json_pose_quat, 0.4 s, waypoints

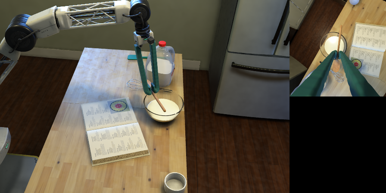R 1060 144 148, 17 -4 -98, -89 -43 -14, 8. Camera 1120 -1105 1128, -6 77 -64, 99 10 3
{"arm": {"position": [1.060, 0.144, 0.148], "rotation": [0.028, -0.842, 0.533, -0.083], "gripper": 0.008}}

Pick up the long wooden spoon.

{"arm": {"position": [1.091, 0.128, 0.146], "rotation": [0.040, -0.882, 0.461, -0.093], "gripper": 0.000}}
